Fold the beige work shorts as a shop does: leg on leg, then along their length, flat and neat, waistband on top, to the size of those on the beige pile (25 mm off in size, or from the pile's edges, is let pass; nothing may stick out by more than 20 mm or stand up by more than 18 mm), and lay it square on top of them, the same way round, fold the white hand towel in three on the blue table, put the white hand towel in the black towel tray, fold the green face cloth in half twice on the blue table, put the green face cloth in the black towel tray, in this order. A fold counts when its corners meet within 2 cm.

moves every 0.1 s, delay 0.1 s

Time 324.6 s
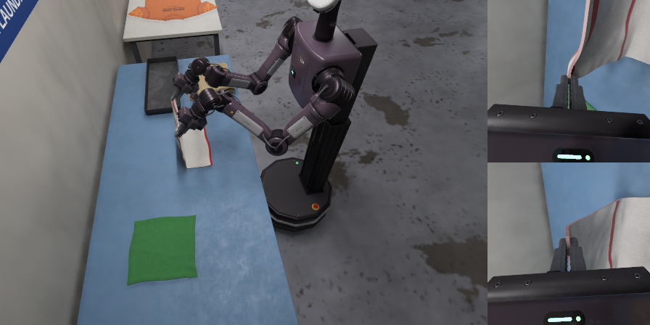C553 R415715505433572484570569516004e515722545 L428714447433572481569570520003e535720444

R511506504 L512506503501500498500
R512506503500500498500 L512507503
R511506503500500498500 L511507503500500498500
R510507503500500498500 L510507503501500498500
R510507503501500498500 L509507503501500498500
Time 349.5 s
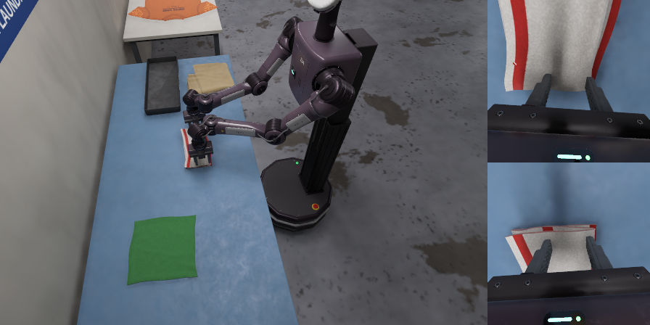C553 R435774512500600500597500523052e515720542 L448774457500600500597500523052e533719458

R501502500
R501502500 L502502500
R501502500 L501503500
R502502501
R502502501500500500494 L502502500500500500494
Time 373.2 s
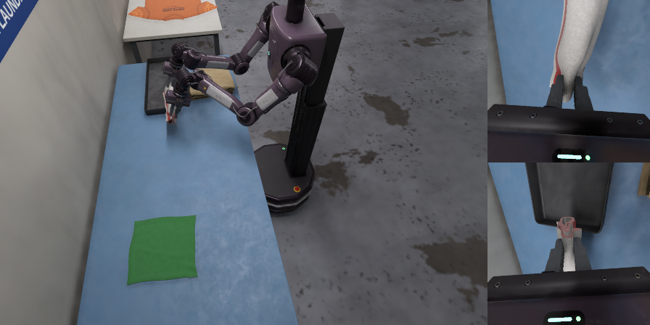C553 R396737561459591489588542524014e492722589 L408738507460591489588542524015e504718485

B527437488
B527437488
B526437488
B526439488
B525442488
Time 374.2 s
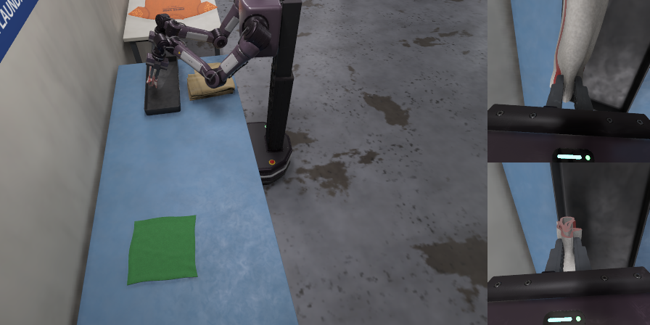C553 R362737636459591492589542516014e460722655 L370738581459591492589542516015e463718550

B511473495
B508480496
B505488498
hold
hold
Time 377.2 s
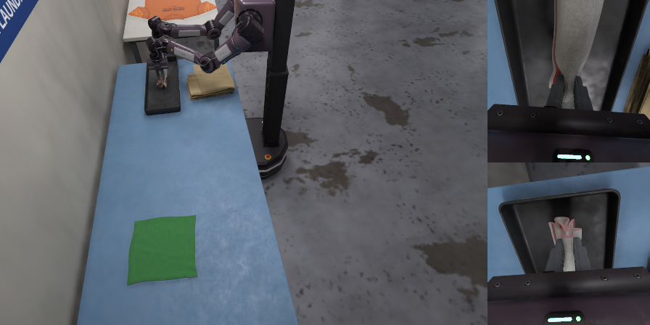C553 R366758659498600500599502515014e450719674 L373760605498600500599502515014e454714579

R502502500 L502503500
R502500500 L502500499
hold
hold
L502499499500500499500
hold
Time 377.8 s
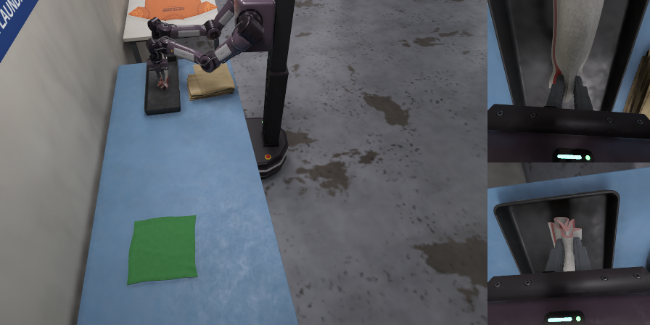C553 R366759659500600500599500515014e450718673 L373762605499600500599501515014e454714580

R501499500500500500536 L501499499500499500536
R501500500
R500501500500500499540 L502500498500499499540
R500502499500500499540 L501502498500500499540
R500501499500500500540 L500502499500500500540e500499502
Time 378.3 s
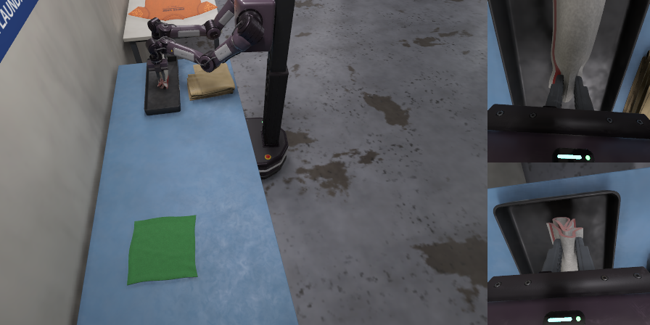C553 R366759660500600500599500515027e449718673 L373762605500600500599500516023e454713581

R501500500500500500529 L501500499500500500533e502503499
Le503504497
hold
R501499500500500500520 L501499499500500500520e502502499
R501501499 L501500499e502502500
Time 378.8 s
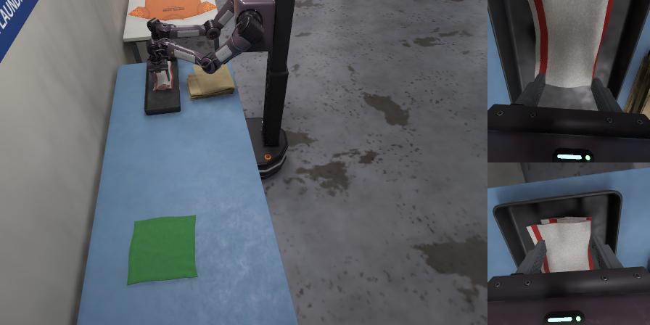C553 R365760659501600500599499515070e449718672 L373763604501600500599499516071e455715580

R500502499500500501508 L501501499500500500507e500500501
R499502499 L500500499
R499500499500500500500
R498499499 L500497500
R499499499 L500496499
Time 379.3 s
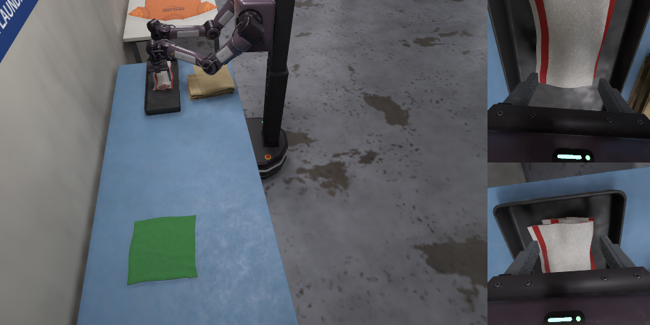C553 R364761659500600500599500515092e449718671 L373763604501600500599499515091e456716579

R499498499 L500495499
R499497499 L501494499
R499495499 L501492499
R500495500 L501492499
R500496500
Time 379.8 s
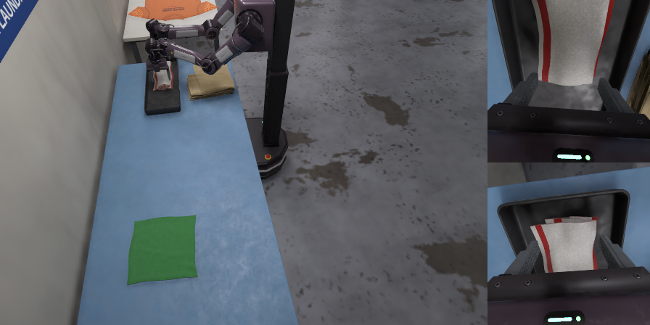C553 R363760659500600500599500515092e448716670 L372761604501600500599499515091e455716579

R501498500
hold
hold
hold
R503502500500500503500 L503501500500499504500
R505504501499500506500 L505504500499499507500
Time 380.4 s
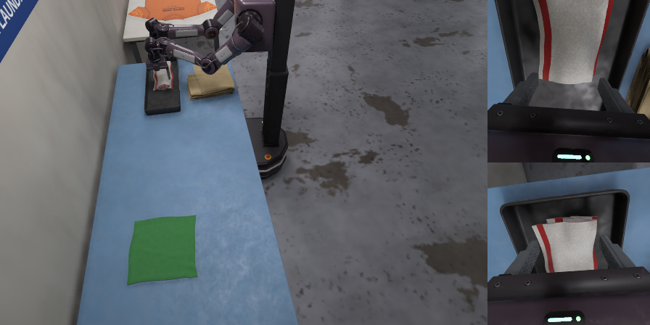C553 R363760659500600500599500515092e447716671 L372760604501600500599499515091e455715579

R507506501499499508500 L507507500499500508500
R507507502499499510500 L508507501499500510500
R507508502498500510500 L508508501498499511500
R506508501498500510500e519512490 L507508501498499510500
R505506501499499509500e517509488 L506507501499499509500
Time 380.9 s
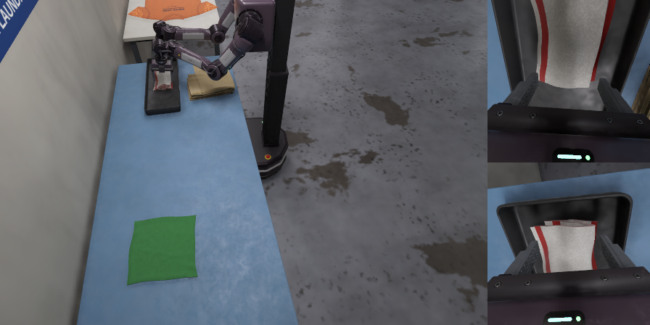C553 R365764660485599497597515516092e458725671 L375763605484599497597516516091e464723575

R505505501499499507500e514507490 L505505500499500507500
R504502501500500504500 L504502500
R502500500 L502500500500500501500
hold
hold
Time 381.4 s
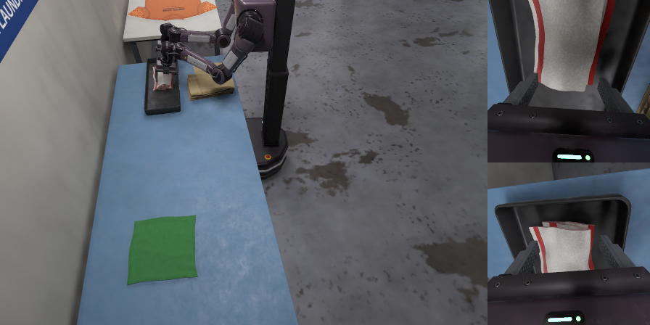C553 R367766660474597496595526516092e464729667 L377766606474596496595526516091e469727573

R500500500 L498501499500500498511
R500501501 L496502498501500496500
R500501501
L500500500e500500499
Le502502496
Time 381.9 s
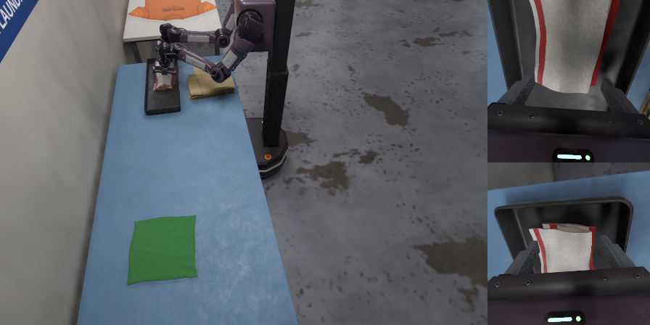C553 R366767661475597496595526517092e464728667 L375767605478597497596522517102e467726575

L502499498500500500508
R501501500 L500501498500500498500
R500504501500500499500 L498505499501500495500e494495506
R500506501 L497509500501500494500
R500506500 L499511499501500494500
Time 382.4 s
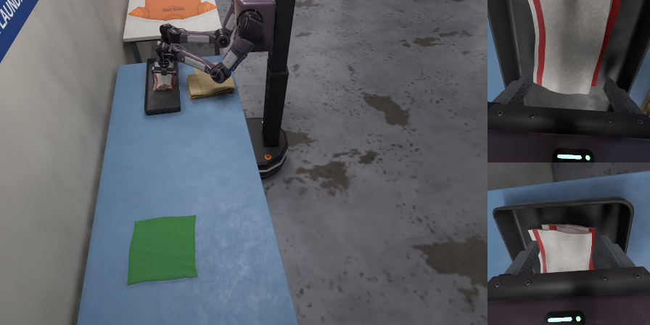C553 R366768661475597496595525516092e464728666 L375768605482598497597519517110e467726574

R501507499 L501510500501500494500
R501505500 L502509500501500495500
R501503500 L502506500501500497500
hold
hold
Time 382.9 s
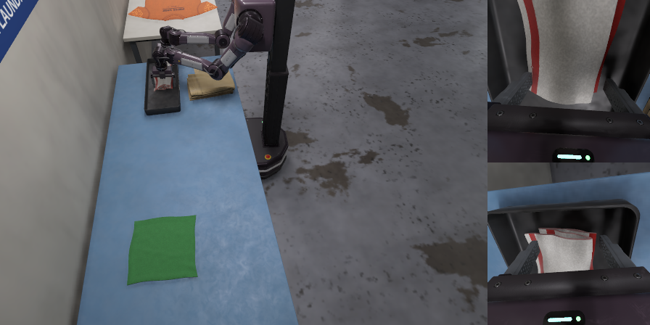C553 R366771661476597496595525517092e465728664 L374774605492600498598509517110e464723578

hold
L501500499
R502499500500500499500
L501500499
L501500499
L502501499
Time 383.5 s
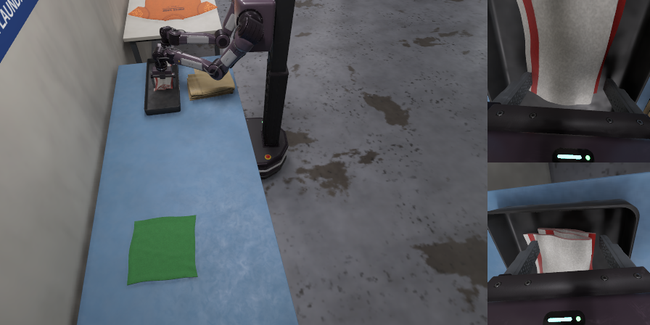C553 R366771661476597496596524517092e464728665 L374774605492600498598509517110e464723578

hold
L501501500
hold
L501501500e499500498
hold
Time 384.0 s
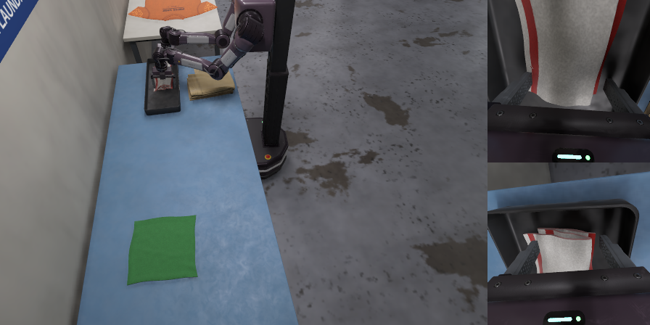C553 R366771661476597495596524517092e464728665 L374775605492600498598509517110e464723578

L501502499
hold
L501499500
hold
L501499499
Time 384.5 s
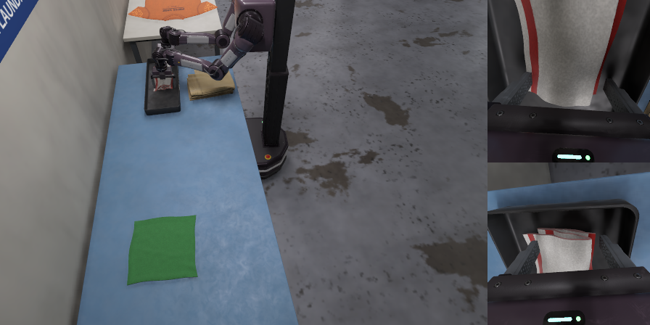C553 R366772661477597495596524517092e464728665 L374775605492600499598508517110e464723577

hold
hold
hold
hold
Re501501502
Re504503505
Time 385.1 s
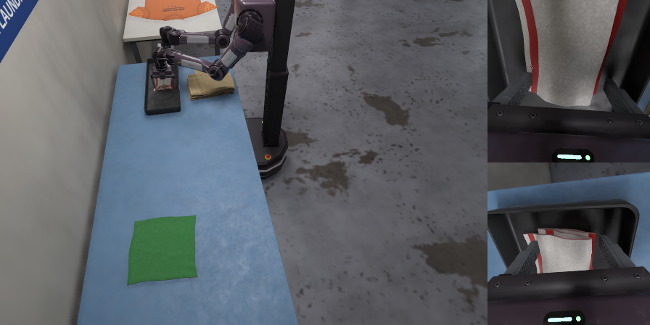C553 R366771661476597495596524517092e464728665 L374775605492600498598508517110e465724577

Re504503506
hold
Re503502504
hold
Re503502504
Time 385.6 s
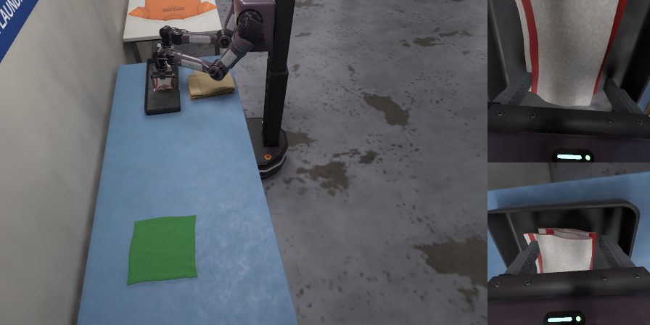C553 R366772661477597496596524517092e467730668 L374775605492600498598508517110e465724577

R500499499499500502500 L498499499
R499499499500500503500 L497499498
R498499498500500503500 L497499498
R499499499500500504500 L497499498
R499499499499500504500 L497499499
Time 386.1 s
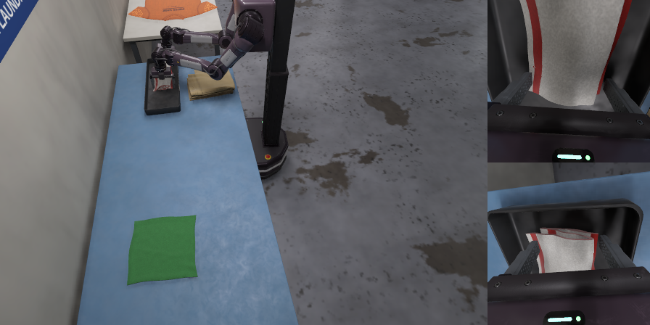C553 R365771661473596495595528516092e469731669 L373775605492600498598508517110e464723577

R499498499499500503500 L498498499500500501500
R499498499500500503500 L498498499500500502500
R499498500500500503500 L498498498500500502500
R499497500499500503500 L499497499500500502500
R499495499499500503500 L499495499500500503500
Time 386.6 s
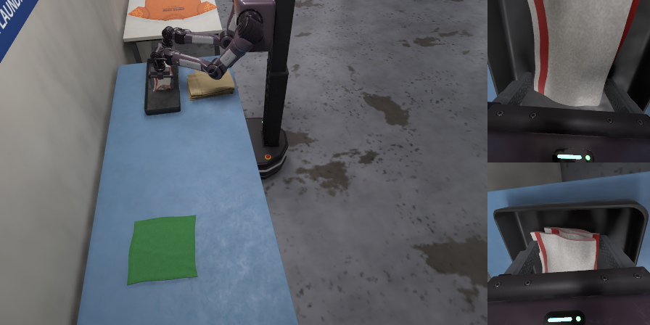C553 R364771661467594494593533516092e471732668 L371774604489599498598511517110e463722577

R499495499500500503500 L500495499499500503500
R499495499500500503500 L499494499499500503500
R499496499500500503500 L499494499499500504500
R499496499499500504500 L499494499499500505500
R499495499499500504500 L499495499499500505500
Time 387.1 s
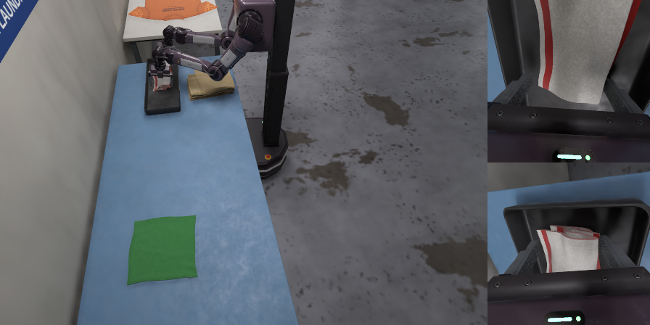C553 R363769661462592494591539516092e473733667 L370771604483598497597517517110e464723576

R499494499500500503500 L499494499499500506500
R499495500500500503500 L499494499499500506500
R499495500499500504500 L499493499499500506500
R499494499499500504500 L499493499499500506500
R500495499500500503500 L500494499500500505500
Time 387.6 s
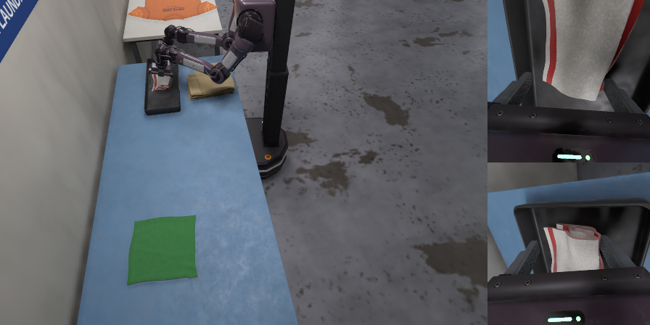C553 R362766661455589492588545515092e475733665 L369768604472596495595528516110e466726572

hold
hold
R500499500
hold
L501499500
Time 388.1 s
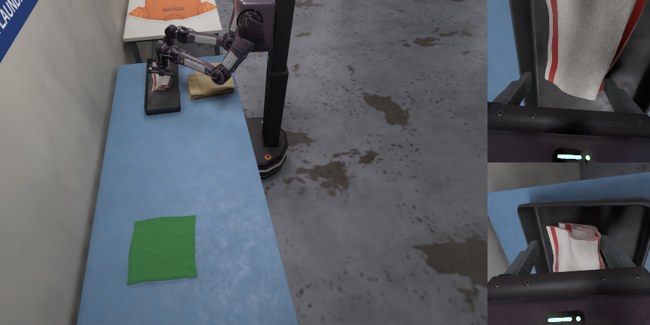C553 R361766661454588492587547515092e476733665 L368767604469595495594531516110e468727571

hold
Re498500504
Re499500508
Re498500509
Re498500509
R501498500499500502500 L502499500
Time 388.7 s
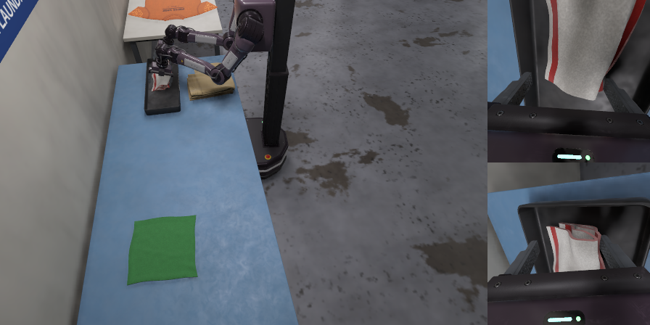C553 R361766661454588492587547515092e476734668 L368767604469595495594531516110e468726571

R502496500499500505500e506502503 L503499500
R502496498499500506500e508503502 L505499500499500501500
R502496499498500507500e508503500 L505499500
R501495500498500507500e509503498 L504499500
R500495500499500507500e508502497 L504499500
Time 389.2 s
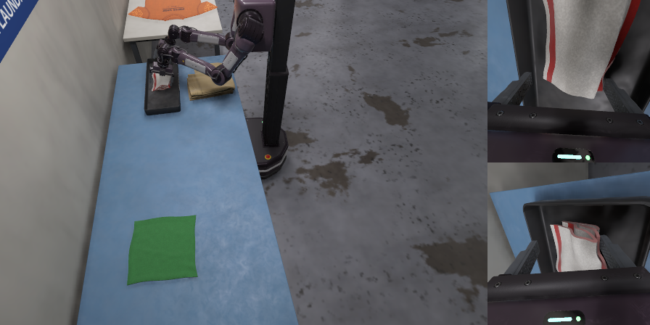C553 R362764660447584491583554514092e480735670 L370767604468595494593532516110e468727570

R500496499499500507500 L505499500500500501500
R500496499499500507500 L505500500
R500496499499500506500 L504500500499500502500
R499496500499500506500 L503500500
R499497500499500506500 L503500500500500502500
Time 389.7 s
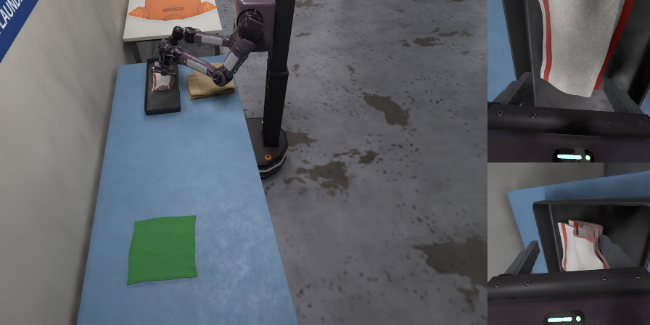C553 R361762660436576489575565513092e486737668 L371767605467594494593534516110e470728569

R500498499499500505500 L502501500
R499498499499500505500 L502501500500500502500
R498498499499500505500 L501502500
R498499498499500504500 L501502499
R497499499500500503500 L501502499500500501500
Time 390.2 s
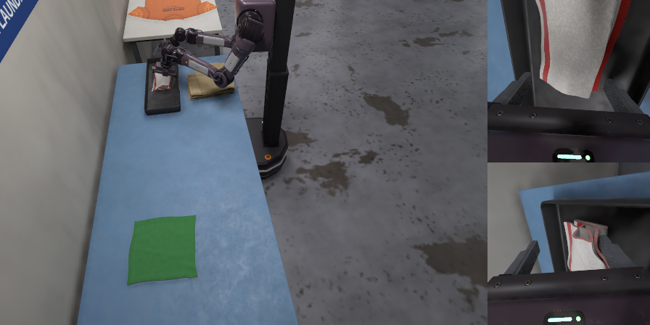C553 R360761660429569488568572511092e489737667 L372768605464593493592537516110e471729568

R498499499500500502500 L501502500
hold
R501499500500500501500
hold
hold
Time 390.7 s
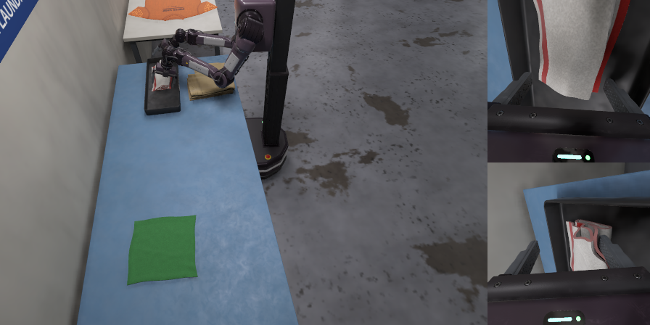C553 R359761660427567487566574511092e489737667 L372770605463593493591537516110e472729568

L501498499
R503498500500500499500 L501495499499500503500
R505498500500500498500 L502493499499500506500
R506497500500500498500 L502493499499500507500
R506497500501500498500 L502493499499500507500
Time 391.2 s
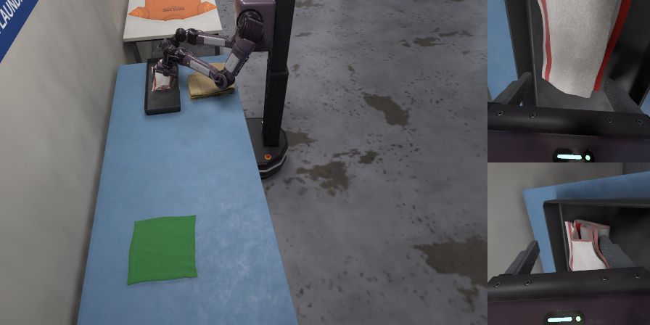C553 R360761660428568487567573511092e490737667 L372768605458590493589543515110e473730566

R505498501501500498500 L500494499499500508500
R505499501500500498500 L499495499499500508500
R506498500500500498500 L499495500498500509500
R506498500 L499496499498500509500
R505498501501500498500 L499496499499500508500
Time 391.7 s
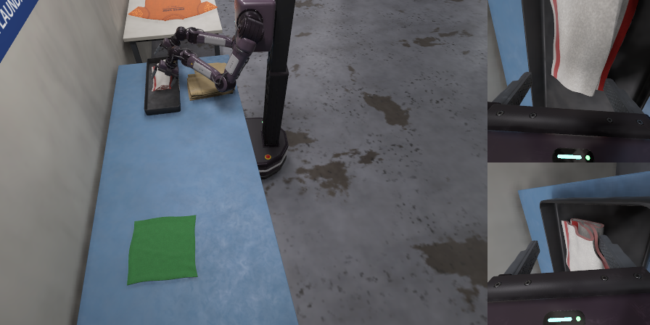C553 R362760661430571488570571512092e490737668 L372765604446583490582555514110e474731559

R505499501 L499496499499500507500
R505499500500500498500 L498497499499500507500
R505499500500500498500 L498497499499500506500e497498492
R504498500500500499500 L498497499499500505500
R505499500500500498500 L497497499499500505500
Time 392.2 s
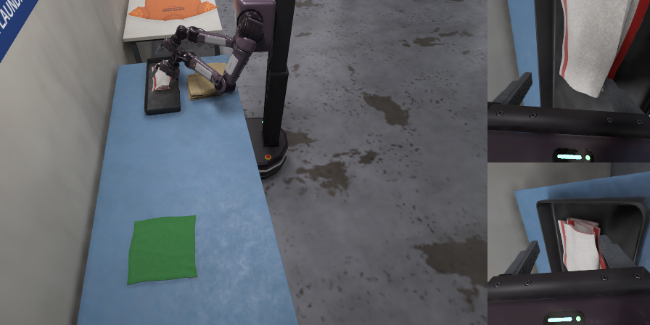C553 R365760661433573488572568512092e491737668 L370763604434575488574567512110e474730553

hold
L501499500500500501500
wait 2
R501499500
hold
R500499500500500502500 L501500500500500501496
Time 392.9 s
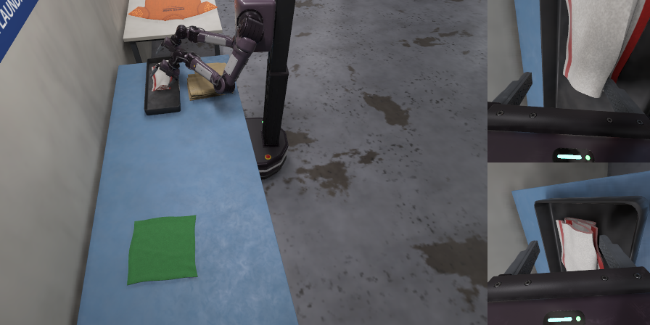C553 R366760661434574488573567512092e491737668 L369763604432572488571569512110e473729552

R499498500500500504500
R498497500500500505497 L501500500500500501492
R498497499500500506500e504499496 L500500500
R498498499499500506500 L500501499500500501496
R498500499499500505500 L501500500500500502500
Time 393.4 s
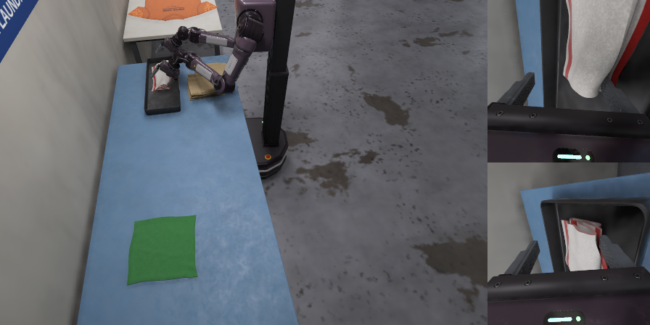C553 R364759661428569488568573512089e493738668 L369763604431571488570570512099e473729552

R498502499499500505497 L501500500499500502496
R497501499499500505500 L500499500
R497501499500500504500 L500499499500500501497
R497502499500500503500
R497502499 L501498500500500500496
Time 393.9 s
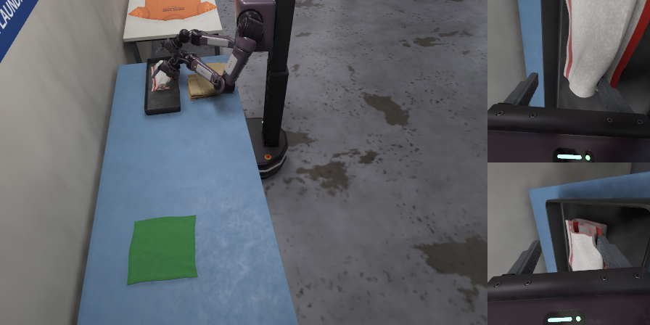C553 R362760661423562487561578511086e495737667 L369764604429569488568572512091e473729551

R497501499499500502500
R497500499500500502496 L501497500
R498500499 L501497500
R498499499500500499495 L501496500500500499495
R498498500500500498500 L501496500
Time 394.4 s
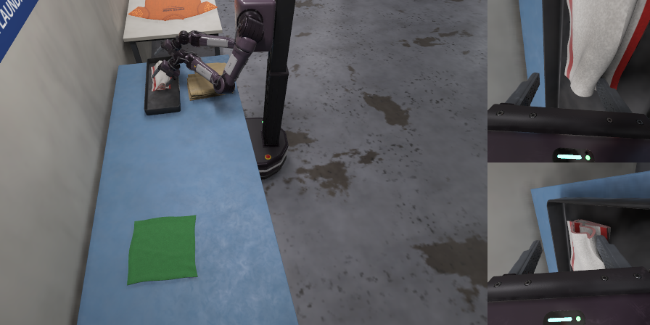C553 R360761660421561487560580511084e494737667 L369763604429569488568572511088e473729551

R499497500500500498500 L500495500
R499496500501500497500 L500495500
R500496500 L501496499501500499500
hold
L501499500500500500497
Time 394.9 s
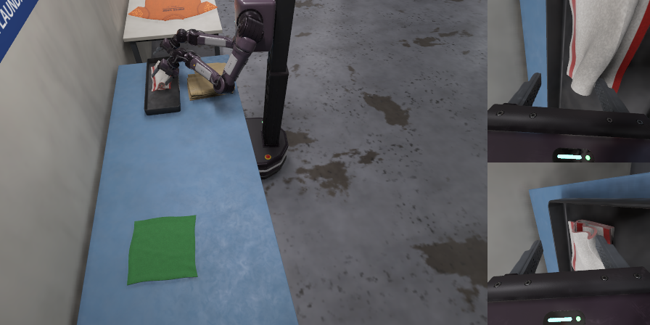C553 R359760660424564487563577511081e491737667 L369761604430571488570571512083e472729552

R501499499
hold
hold
R501499500
hold
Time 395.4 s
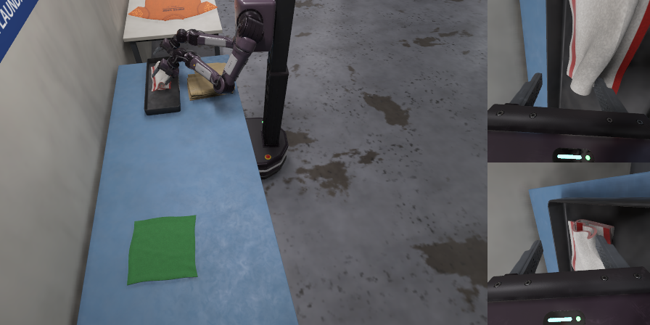C553 R359760660424564487563577511081e491737667 L369761604430571488570571512080e472729552

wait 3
R502501500500500500492 L503502500500500500494
R504504500499500500486 L504505500500500501487
R504505500 L504505500
R503504500500500500479 L504504500499500501481
R503503500 L503504500
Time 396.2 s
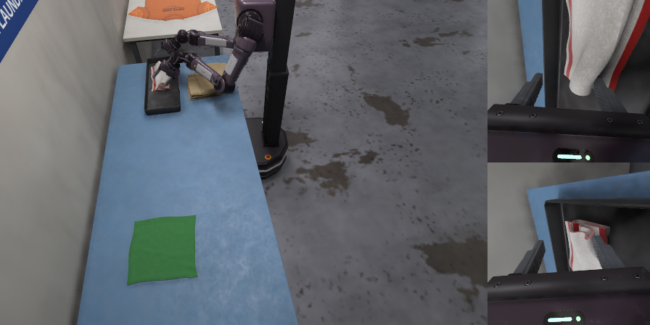C553 R360762660424564487563577511068e492737667 L370763604430570488569571512071e473729551

R503503501500500500494 L503503500500500501494
R503502501500500499500 L504503501
R503502500500500498494 L503502501500500500494
R503502500 L503502500500500499500
R503503500500500499494 L503502500500500499494
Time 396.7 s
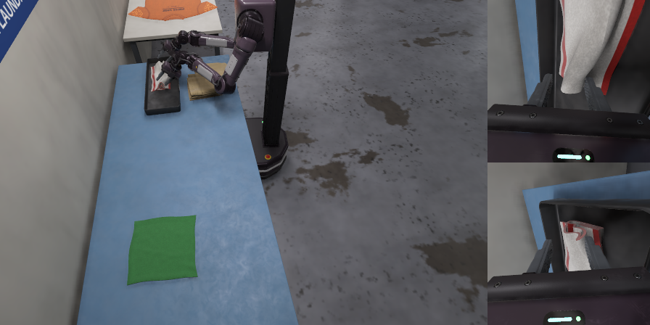C553 R361764661425565487564576511048e493737667 L371765604429569488568572511049e474729551

R503502500500500499500 L503501500500500499500
R502501500500500498495 L502501500500500499495
R502501500501500498500 L502500500501500499500
R503501500501500498495 L503500500501500498495
R503501500500500497500 L503500500500500498491
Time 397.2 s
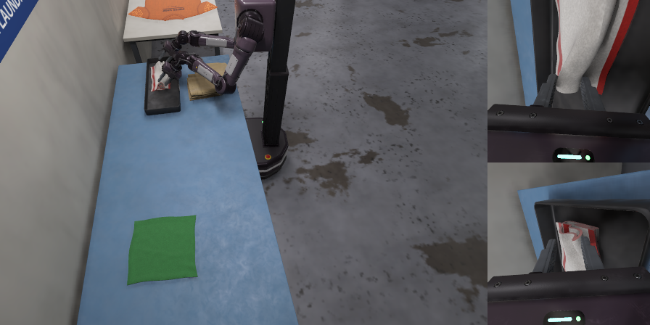C553 R362765661427567487566574511037e493737668 L372766604430571488570571512038e475730551

R502501500500500497495 L502500500500500498500
R502500500501500497500 L502500500500500498497
R502500500501500497495 L503501500500500498490
R502500500 L503500500501500498500
R502500499500500498495 L502499500501500498497
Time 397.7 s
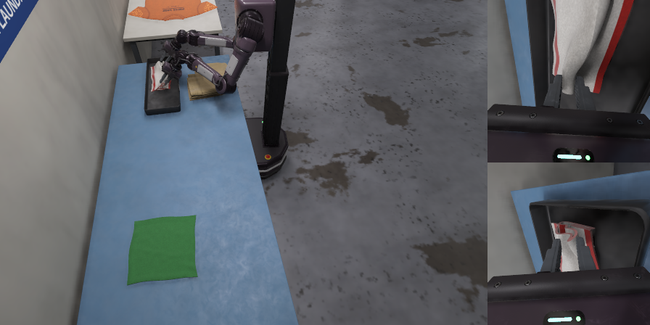C553 R363766661431571488570570512022e491737668 L372767604433574488573568512020e475730552

R503500500501500496500 L502499500500500497500
R503500500501500496496 L502499500500500497494
R502499500501500496500 L502499500501500497500
R502498500501500496495 L503498500501500497500
R502498500500500497500 L503498500501500497500
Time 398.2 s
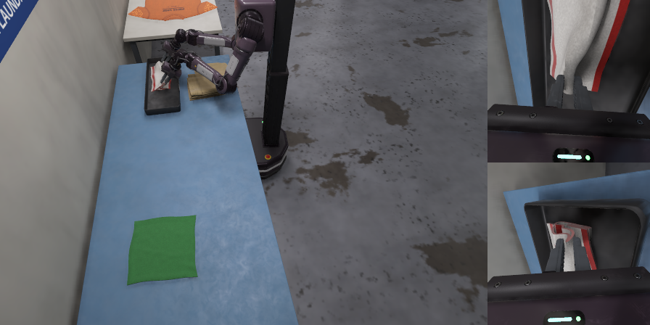C553 R364766661436576489575565513013e489737669 L373767604438578489576563513014e476731554

R502499500500500497497 L502498500500500498493
R502498500501500497500 L501498500500500498500
R501498500501500497500 L501498500500500499495
R501498500500500498500 L501498500500500499495
R501498500500500498500 L501497499
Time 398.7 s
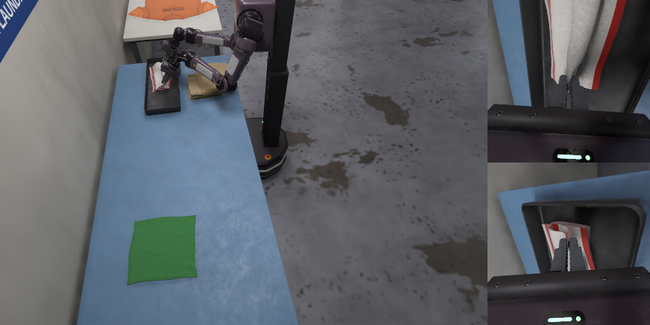C553 R364766661440579490578561513003e487737669 L374766605441580490579560513006e475731555

hold
R501498500
L501499500
hold
hold
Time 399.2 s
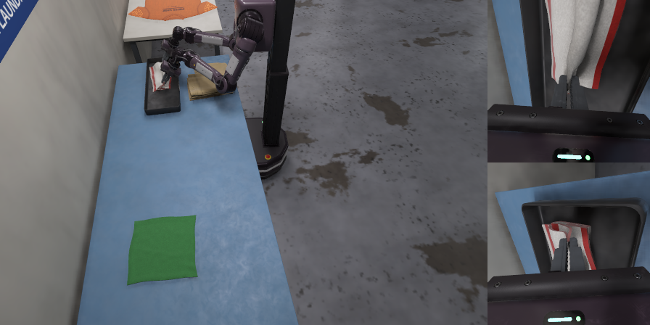C553 R364765661442581490580559513003e486736669 L374766605442581490580559513006e475731556

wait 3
R500496499 L501495499
R500493499 L500492499
R500491499 L500489499501499500500
R499490499 L500487499
R499488500500500501500 L500486500
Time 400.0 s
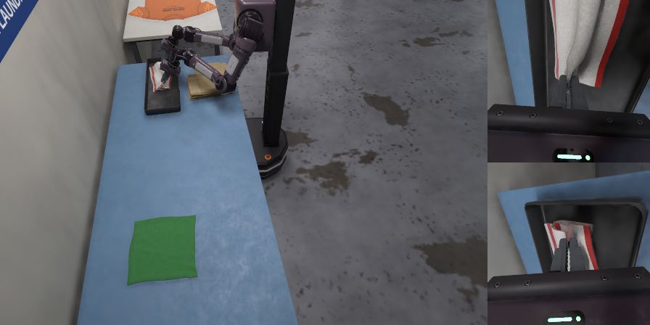C553 R364763661442581490580559513003e485736669 L374763604442581490579559514006e474730555

R499487500 L500485499
R499486499 L500483499500500501500
R500484499500500501500 L500482499
R501484500 L501482499500500501500
R500483500500500501500 L501481499
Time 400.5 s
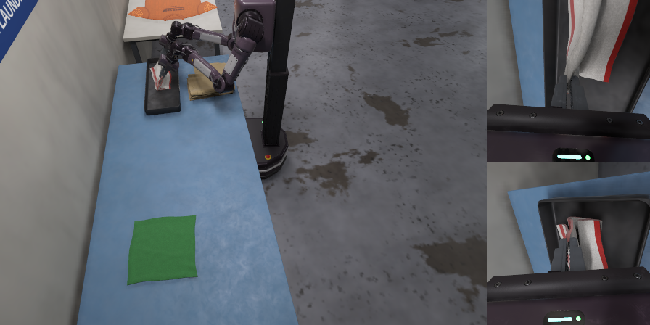C553 R363756661441580490579560513003e483736669 L373754604441580490579560514006e472729554

R500482499500500502500 L501479500500500502500
R501482499500500502500 L501478500499500502500
R501481500500500502500 L501478500499500502500
R501480500500500502500 L501478499500499502500
R501480500500500502500 L502477500500500502500
